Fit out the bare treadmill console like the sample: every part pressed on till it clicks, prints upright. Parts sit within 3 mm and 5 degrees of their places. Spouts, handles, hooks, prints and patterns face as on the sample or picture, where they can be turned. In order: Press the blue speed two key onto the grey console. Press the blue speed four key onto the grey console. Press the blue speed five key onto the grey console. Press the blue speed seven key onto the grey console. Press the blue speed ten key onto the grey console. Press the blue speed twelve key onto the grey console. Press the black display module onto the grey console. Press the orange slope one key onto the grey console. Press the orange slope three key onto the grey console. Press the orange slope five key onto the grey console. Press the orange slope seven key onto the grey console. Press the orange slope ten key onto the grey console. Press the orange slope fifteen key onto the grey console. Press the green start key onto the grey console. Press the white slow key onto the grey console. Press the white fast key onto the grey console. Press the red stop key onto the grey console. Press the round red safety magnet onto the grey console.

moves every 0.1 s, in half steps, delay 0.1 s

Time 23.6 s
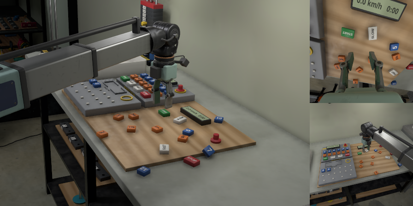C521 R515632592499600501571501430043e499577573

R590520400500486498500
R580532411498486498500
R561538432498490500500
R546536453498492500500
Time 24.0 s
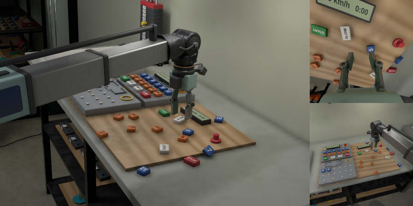C521 R529637576500600500577500436043e510580560

R526524472
hold
R503506495
hold
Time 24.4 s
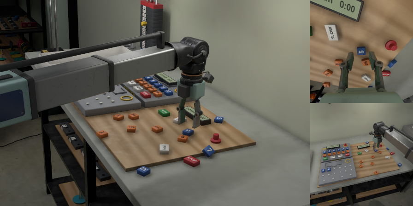C521 R532639574500600500578500437043e513583557

hold
hold
R500514500
R500528500500502500500
R500538500
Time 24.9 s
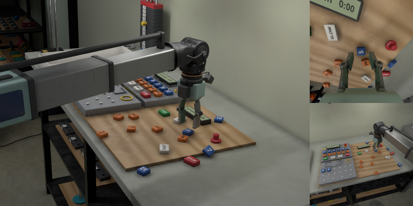C521 R532640574500600500578500437043e513584557

R500538500
R500528500
R500516500500500500460
R500506500500500500460
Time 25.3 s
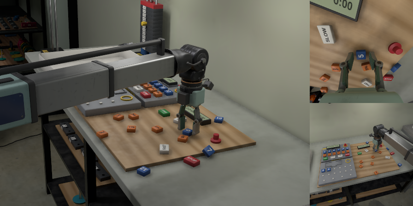C521 R532645574500600500577500436043e513589557

R500502500500500500460
R500500500500500500461
hold
hold
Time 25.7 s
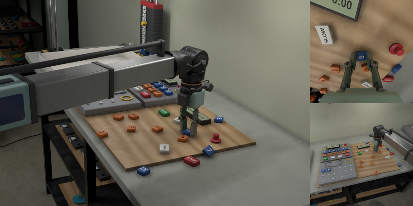C521 R532646574500600500577500436026e513589557

R500496500
R500472500
R497444505500502500500
R484422516500512500500
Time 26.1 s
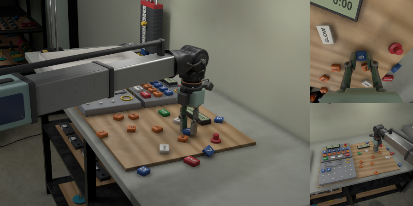C521 R532641574500600500577500436026e513586557

R465418535500524500500
R440438561500542500500
R417460583500558500500
R405482597500570500500
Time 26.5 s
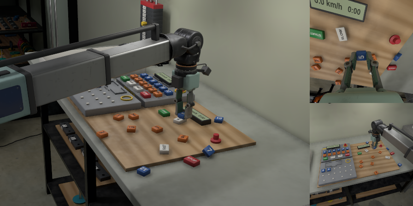C521 R522631583500600500560500420026e507577564

R398494604500574500500
R396498606500576500500
R396500606502576500500
R396500606502576500500
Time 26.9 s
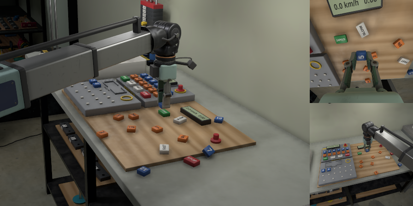C521 R508631598500600500528499404026e492576578

R396500606502576500500
R396500606500576502500
R396500606500576502500
R396500606500576502500
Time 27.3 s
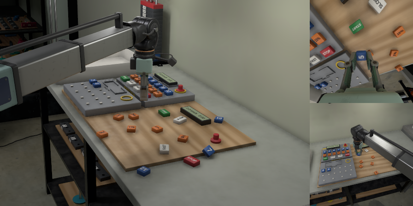C521 R491631614500600500487500401026e478576593

R396500606500576500500
R396500606500578500500
R396500606500578500500
R396500606502578500500
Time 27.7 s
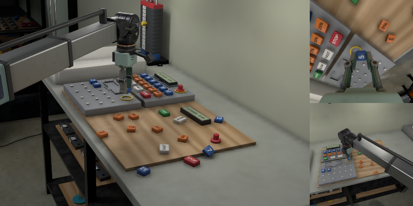C521 R475631631500600499448500414026e464576609

R398500604502576500500
R405500597502572500500
R417502585500564500500
R435508566500552500500
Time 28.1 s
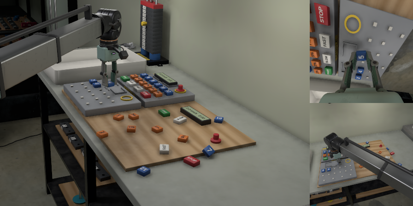C521 R458631647501600500417500444026e450576623

R454514547500540502500
R474514526
hold
R495504505500506500500
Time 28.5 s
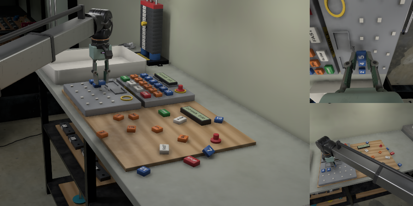C521 R453633652500600500410500456026e445577628

R498500500500502500500
R500500500
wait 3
R500512500
R500522500
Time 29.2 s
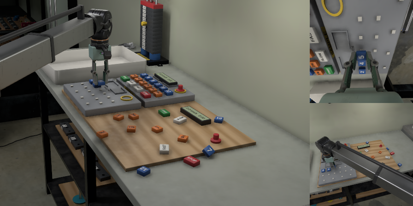C521 R453633652500600500410500457026e445578628

R500530500
R500528500
R500524500
R500522500
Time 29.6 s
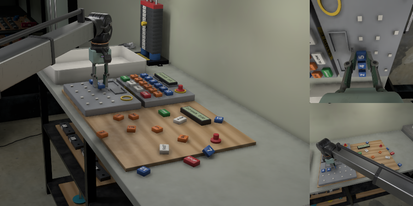C521 R453637652500600500410500457026e445582628

R500520500
R500520500
hold
R500518500
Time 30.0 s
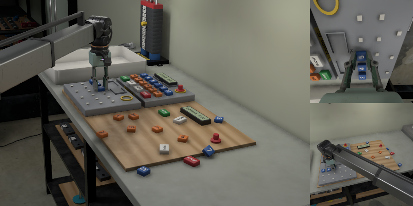C521 R453639652500600500410500457026e445583628

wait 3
R500508500
R500500500
R500498500
hold
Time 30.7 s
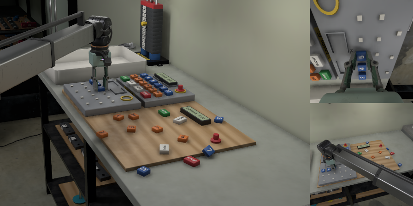C521 R453639652500600500410500457026e445583628

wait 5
R500500500
R500502500500500500510
R500502500500500500508
hold
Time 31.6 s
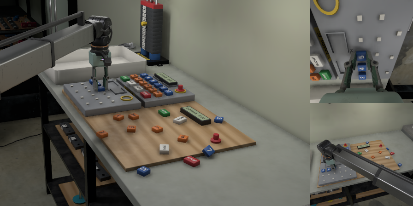C521 R453639652500600500410500457036e445583628

hold
R500496500
R500472500
R503448495
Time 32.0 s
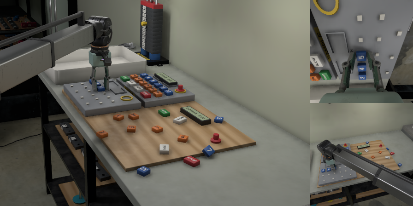C521 R453638652500600500410500457035e445582628

R515448482
R531466461500498500503
R555486431500494500500
R573498406500490500500
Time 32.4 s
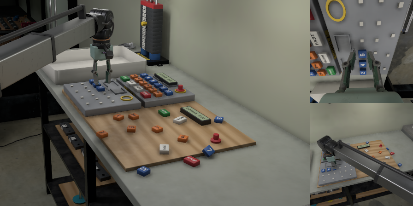C521 R457632647500600500410500456037e448576624

R587500390500490500500
R592500383500488500500
R594500381500488500500
R594500381500488500500
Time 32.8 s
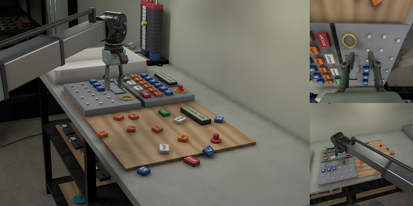C521 R471632630500600500413500450038e460576607

R594500381502490500500
R594500381506490501500
R594500381511490504500
R594500381517488506500
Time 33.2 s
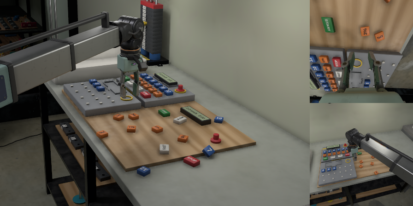C521 R486632612499600503416501445038e474577589

R594500383522488509500
R592500383524488509500
R592500383526490510500
R592500383525490508500
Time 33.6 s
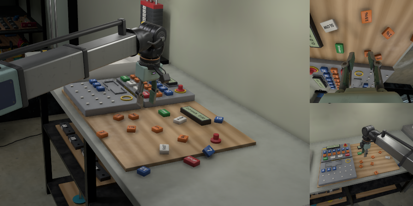C521 R501632593493599515420503440038e489577566

R594498383527490508500
R594498383527490508500
R594498383527490508500
R594500383527490508500
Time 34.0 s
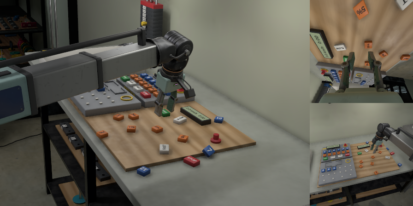C521 R518631573486594531423509436038e505579542

R592500383527490508500
R592502383527490508500
R594510383529490506500
R592520385529490506500
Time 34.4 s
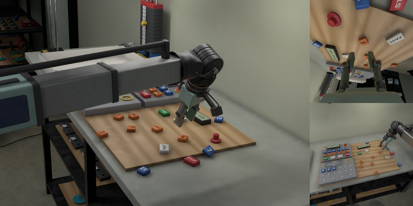C521 R533632555480588544426516434038e521582520

R586532394527490504500
R575540406523492505500
R558540427517494504500
R541536448512496502500
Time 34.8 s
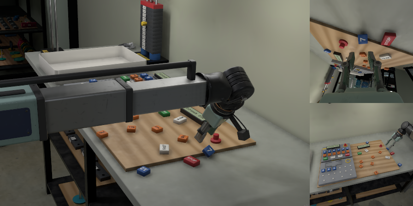C521 R544637542476581553429522433038e535591502

R524526468
hold
hold
hold
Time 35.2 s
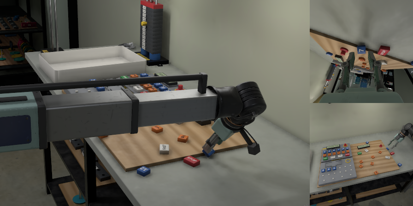C521 R547640538475580555429524433038e538594497

hold
R496514511
R491528520500498500500
R490536526
R489536524
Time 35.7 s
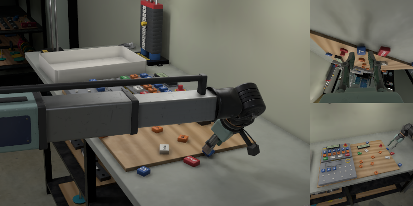C521 R546643539475580555430524433038e537597499

R492524517
hold
hold
hold
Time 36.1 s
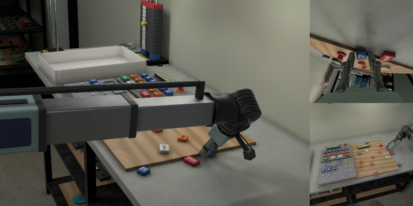C521 R545646542474580555430524433038e537600501

R500500500500500500462
hold
R500500500
hold
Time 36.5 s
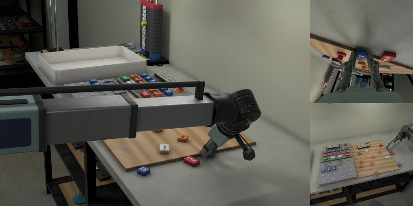C521 R545647542474580555430524433027e537600501

hold
hold
R500486500
R500458500
R491432509498502498500
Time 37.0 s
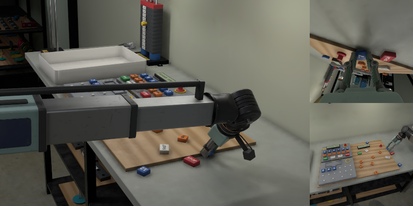C521 R545646542474580555430524433026e537598501

R477418526494502499500
R457424551488504498500
R435442578481506497500
R419462597477510495500
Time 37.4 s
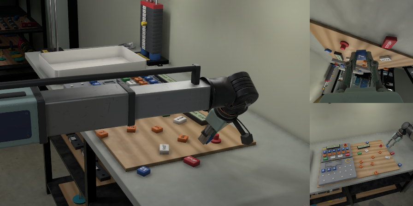C521 R541634546476582552429522433026e531586508

R409480608473510494500
R407492611471512492500
R405498611469512492500
R405500611469512492500
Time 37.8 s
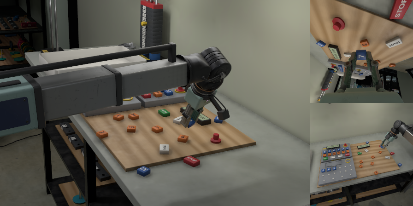C521 R527631563482590540426514434026e515580529

R405500611468512491500
R405502611470512490500
R405500611470512490500
R405500611470512490500
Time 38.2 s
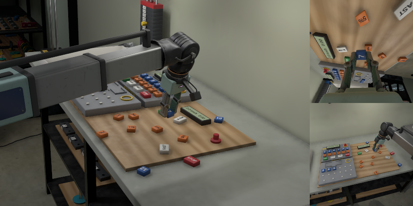C521 R510631582490597523422507438026e498578552

R405500611470512488500
R405500611470512488500
R405500611474512490500
R405500613479512493500
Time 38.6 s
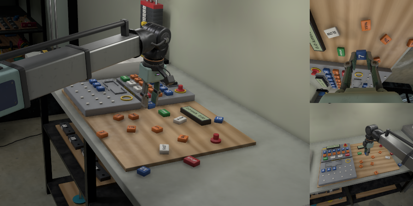C521 R497631597496599510419502442026e482576575

R405500613483512494500
R405500613489512496500
R403500613494512499500
R405500613498512500500
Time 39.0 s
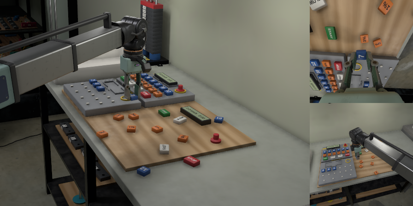C521 R480631617500600500414500448026e467576595

R403500613500512500500
R409500608500512500500
R416500599500510500500
R431504583500508500500
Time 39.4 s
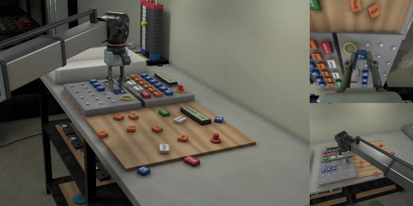C521 R465631634500600500411500454026e455576612

R448512562502506502500
R467514539502506500500
R483512521
R491506507500502500500
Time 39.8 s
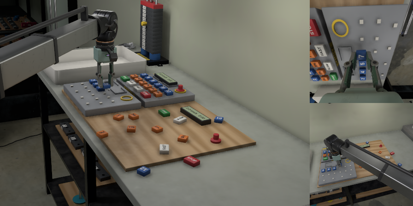C521 R458632642500600500410500457026e449577619

hold
R500500500
hold
hold
hold
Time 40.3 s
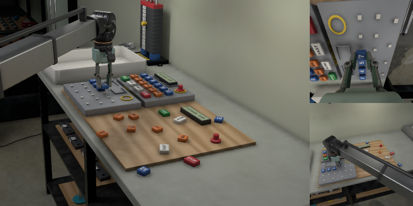C521 R458633643500600500410500457026e449577619

R500512500
R500522500
R500530500
R500528500
R500524500
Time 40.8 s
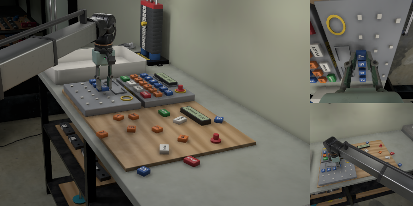C521 R458636643500600500410500457026e449581619

R500522500
R500520500
R500518500
R500516500
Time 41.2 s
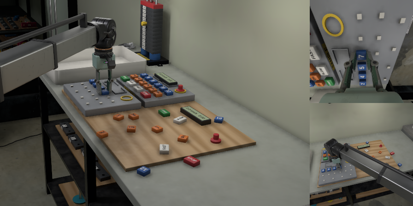C521 R458639643500600500410500457026e449583619

R500518500
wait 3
R500508500
R500500500
R500498500
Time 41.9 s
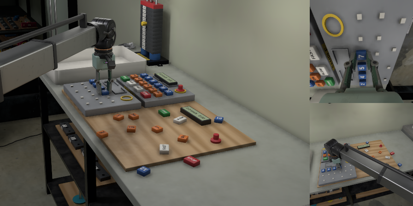C521 R458639643500600500410500457026e449583619

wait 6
R500500500
R500502500500500500510
R500502500500500500508
hold
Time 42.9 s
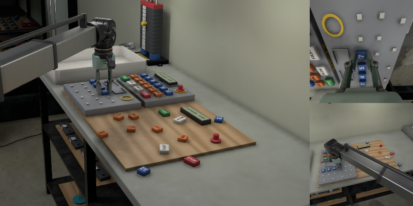C521 R458639643500600500410500457030e448583619

hold
R500496500
R500472500
R504448497
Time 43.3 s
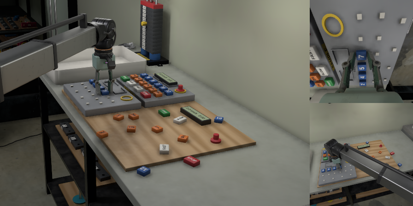C521 R458639643500600500410500457035e448582619

R521448491500496500500
R546466481500490500508
R578488466500482500500
R606498454500476500500
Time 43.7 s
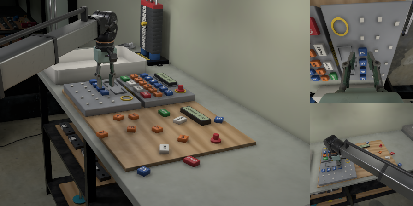C521 R463632640500600500412500453035e453576617

R625500445500474500500
R633500442500472500500
R635500442500472500500
R635500442500470500500
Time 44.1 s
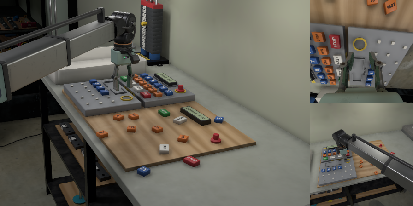C521 R481632633500600500418500442043e472576610

R637500442500470500500
R637500442500470500500
R637500442500472500500
R637500442500472498500
